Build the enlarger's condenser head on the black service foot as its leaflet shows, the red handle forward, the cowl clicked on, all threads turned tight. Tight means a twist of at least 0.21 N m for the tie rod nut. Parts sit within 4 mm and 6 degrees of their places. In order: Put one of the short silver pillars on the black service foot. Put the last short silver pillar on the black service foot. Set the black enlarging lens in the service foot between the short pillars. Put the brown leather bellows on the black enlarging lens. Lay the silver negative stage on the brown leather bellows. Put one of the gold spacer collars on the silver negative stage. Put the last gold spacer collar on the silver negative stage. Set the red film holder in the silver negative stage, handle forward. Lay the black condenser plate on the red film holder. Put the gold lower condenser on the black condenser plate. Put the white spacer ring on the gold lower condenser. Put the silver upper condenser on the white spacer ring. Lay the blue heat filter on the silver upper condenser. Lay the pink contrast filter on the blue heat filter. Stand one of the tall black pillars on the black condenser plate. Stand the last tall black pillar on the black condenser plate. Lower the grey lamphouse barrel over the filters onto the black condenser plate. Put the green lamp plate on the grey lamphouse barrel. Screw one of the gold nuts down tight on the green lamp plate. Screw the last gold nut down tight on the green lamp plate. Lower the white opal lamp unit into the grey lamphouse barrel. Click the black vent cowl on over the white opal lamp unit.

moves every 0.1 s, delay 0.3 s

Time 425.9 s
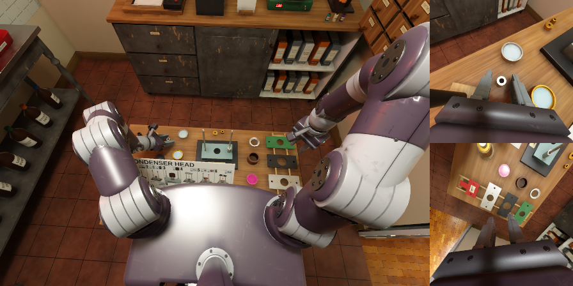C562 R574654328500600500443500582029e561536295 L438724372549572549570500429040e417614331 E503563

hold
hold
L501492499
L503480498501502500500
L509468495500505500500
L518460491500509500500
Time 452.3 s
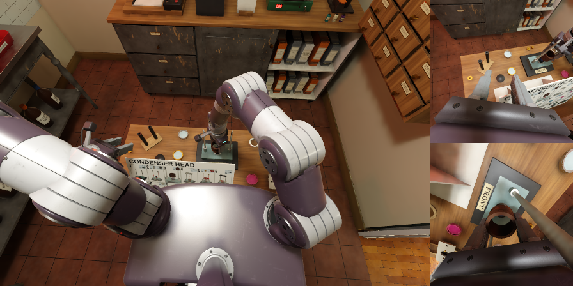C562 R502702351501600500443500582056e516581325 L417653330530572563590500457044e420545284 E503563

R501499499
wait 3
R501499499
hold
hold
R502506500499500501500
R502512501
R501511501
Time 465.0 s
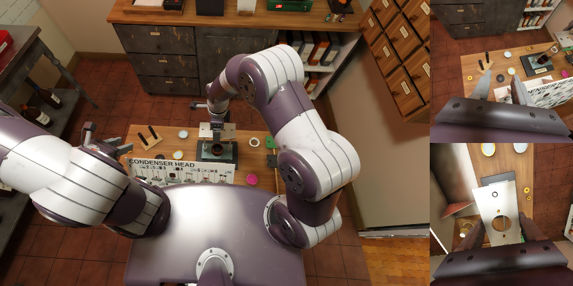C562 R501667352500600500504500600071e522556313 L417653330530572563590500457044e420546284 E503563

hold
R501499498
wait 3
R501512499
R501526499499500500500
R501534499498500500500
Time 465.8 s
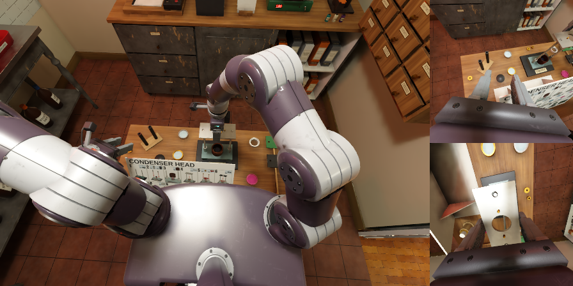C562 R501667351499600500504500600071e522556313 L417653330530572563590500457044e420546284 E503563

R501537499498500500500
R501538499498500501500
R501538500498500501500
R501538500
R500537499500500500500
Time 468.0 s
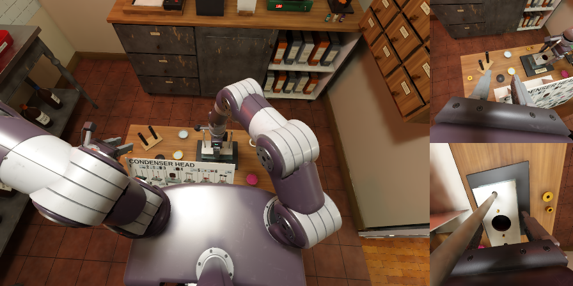C562 R501707351499600494503506600083e516587328 L417653330530572563590500457044e420546284 E503563

R505490512
R506491513
R506492513
R506493513
R507492516
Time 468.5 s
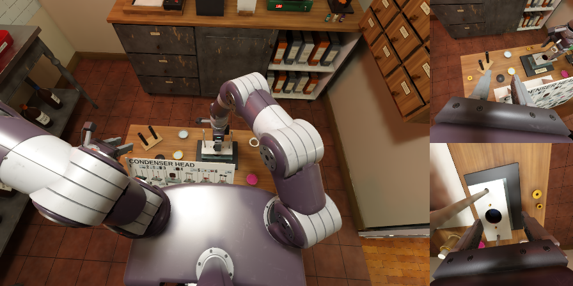C562 R503700357499600494503506600083e519583328 L417653330530572563590500457044e420546284 E503563

R509492520
R511494528501501502500
R513497537501502506500
R509506534502504515500
R504516527505507524500
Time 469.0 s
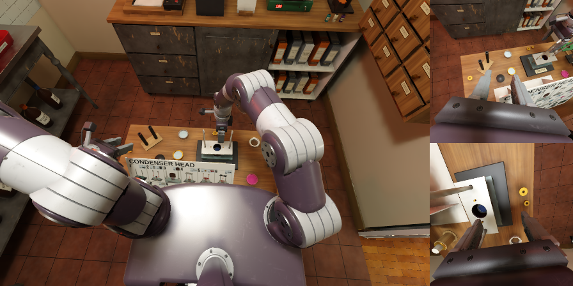C562 R507696369498600494504506600083e524585332 L417653330530572563590500457044e420545284 E503563

R500522520507508527500
R499525514507509528500
R498526511508509528500
R497525508509509526500
R498522505508508521500
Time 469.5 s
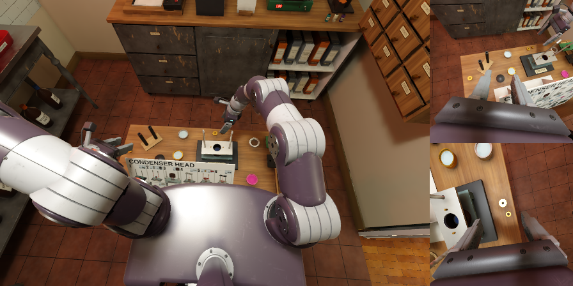C562 R508704383464593501513504599083e536595337 L417653330530572563590500457044e420545284 E503563

R499517502507506515500
R500509500504504508500
hold
hold
hold
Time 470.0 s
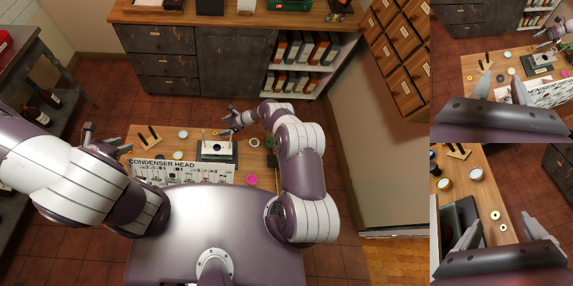C562 R507716386434573517525500597083e547617335 L416653330530572563590500457044e420546284 E503563

R500500499500500501500
R500504499500500501460
R500511498500500501460
R499516498500500501471
R500518498
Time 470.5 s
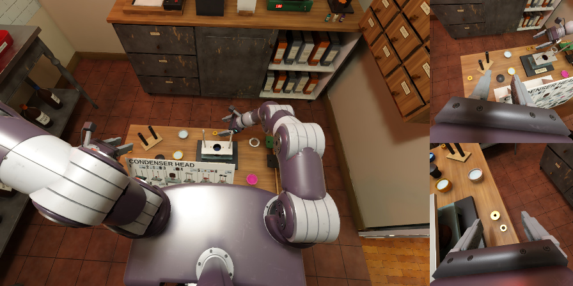C562 R507717386433572518526500597083e548619335 L417653330530572563590500457044e420546284 E503563

R501517498
R501515499
R501510499
R500504499
hold
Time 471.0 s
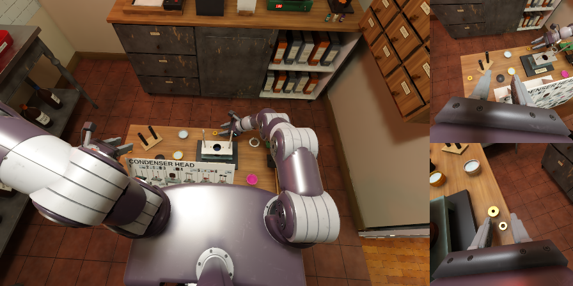C562 R507726386432571518526501597040e548628334 L417653330530572563590500457044e420546284 E503563

hold
R500500499500500500460
hold
hold
R501500500
R501498500
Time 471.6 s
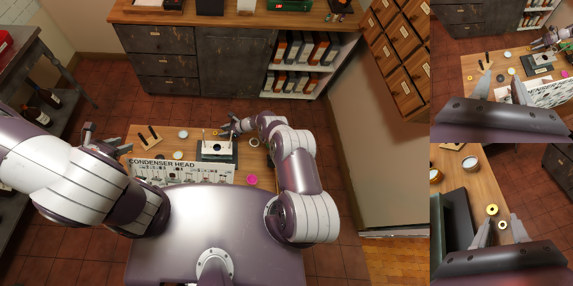C562 R507728386432571518526501597017e548632334 L417653330530572563590500457044e420546284 E503563

R501487499
R500474499
R500461499
R500452498
R501447497
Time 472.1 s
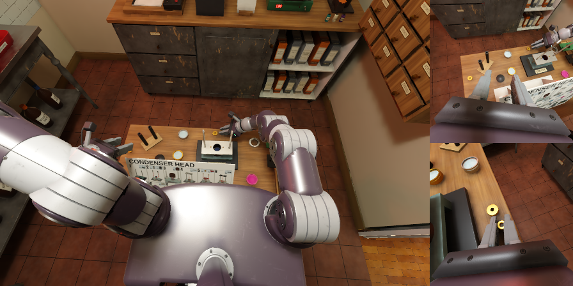C562 R507724386432571519526500596016e548625334 L417653330530572563590500457044e420546283 E503563

R501446496
R502446493
R504447489
R505449485499498500500
R507450480499497500500e504456481
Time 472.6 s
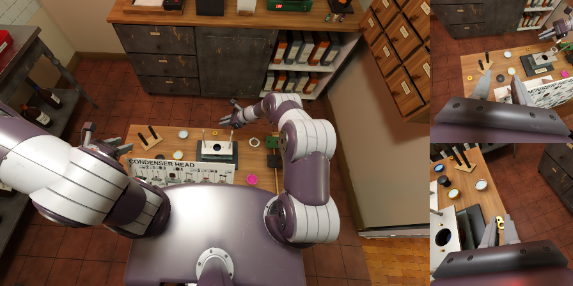C562 R507698385433571519527500596016e548597333 L417653330530572563590500457044e420546284 E503563

R509454474500495500500
R512458468500494500500
R514462463499493500500
R515467460498492500500
R516472457499492500500
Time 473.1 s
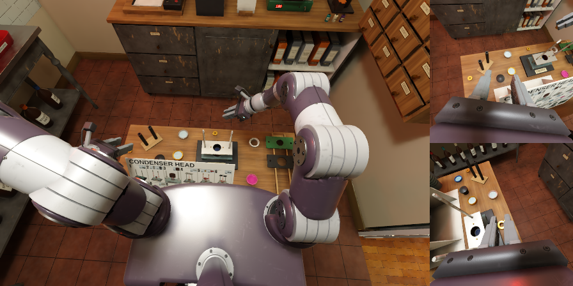C562 R510674376433572517524499597016e550577325 L417653330530572563590500457044e420546284 E503563

R515479458499493500500
R512492467499495500500
R508504477499496500500
R504505488
hold
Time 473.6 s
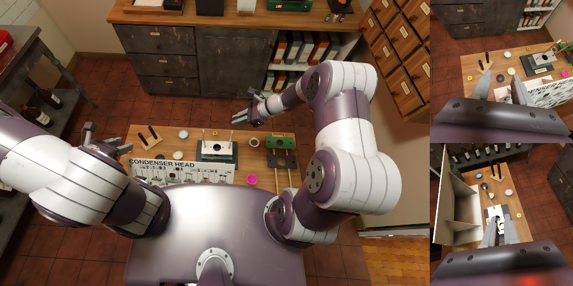C562 R519657354431572509512499599016e555559310 L417653331530572563590500457044e420546284 E503563

hold
hold
R492501500500500501500
R485503501499500502500
R485503501
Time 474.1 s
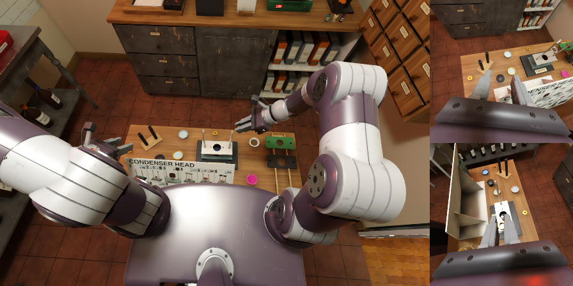C562 R521659350431572506509500600016e556559309 L417653330530572563590500457044e420546284 E503563

R489503501
R494504500
R498505500
R500506500
R501506499
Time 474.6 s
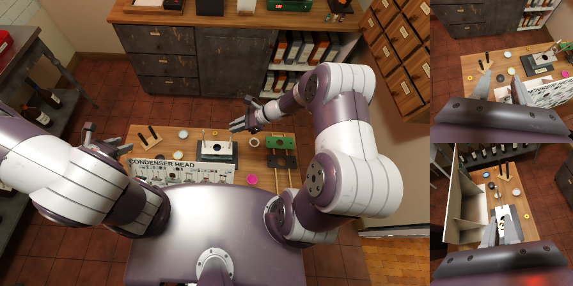C562 R515660351430571505509501600016e553561311 L417653330530572563590500457044e420546284 E503563

R501506499
R501506499
R500504499
hold
hold
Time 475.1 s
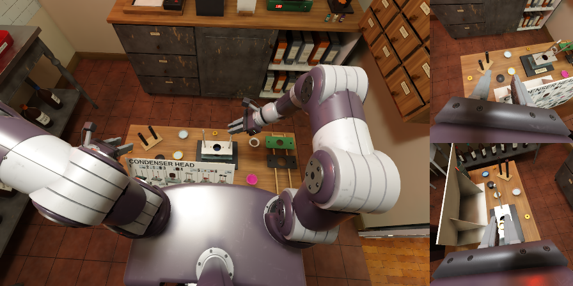C562 R514664351430571505509501600016e553563313 L417653331530572563590500457044e420546284 E503563

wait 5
R500513499
R500527499
R500534500
R500538499500501500500
R500539499
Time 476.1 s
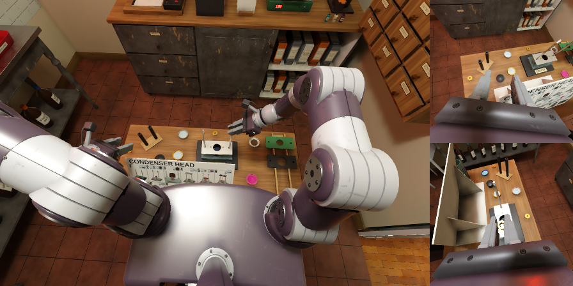C562 R514667351430571505509501600016e553566315 L417653331530572563590500457044e420546284 E503563

R500539499
R500539499
R500536499
R500529499
R500521499
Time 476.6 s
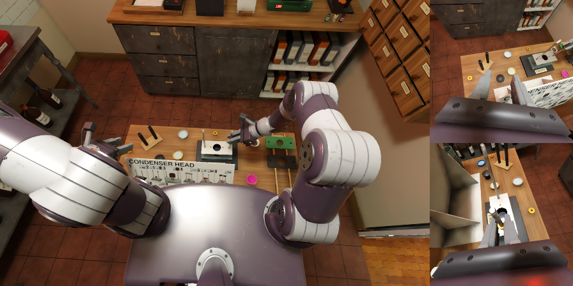C562 R514690351429571505509502600016e554587323 L416653330529572563590500457044e420546284 E503563

R500514499
R500508499
R500504499
hold
hold
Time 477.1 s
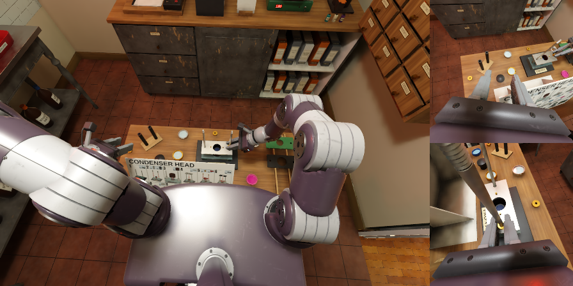C562 R514702350430571505509502600016e554596325 L416653330530572563590500457044e420546284 E503563

R500501499500500500500
R500501499500500500513
hold
hold
hold
hold
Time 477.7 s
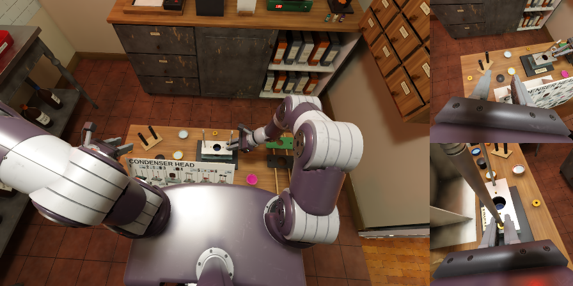C562 R514703351429571505509501600028e554597325 L417653331530572563590500457044e420546284 E503563

hold
R510490498
R520479496
R529471495500498499500
R536468493500496497500
R542471490499491495500
